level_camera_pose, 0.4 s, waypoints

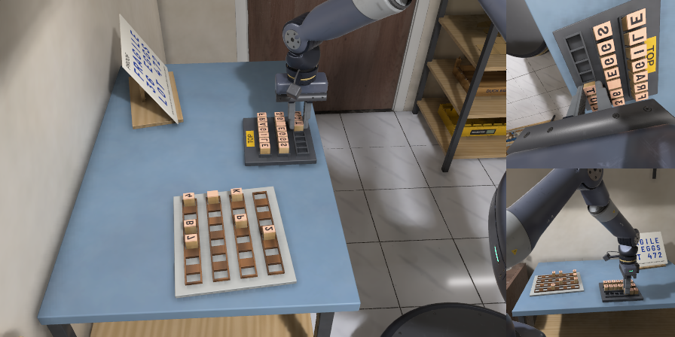R 99 656 894, 0 100 0, -100 0 -3, 21. Camera 698, -1 67 75, 100 1 0
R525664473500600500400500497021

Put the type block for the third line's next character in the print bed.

R525664473500600500400500497036
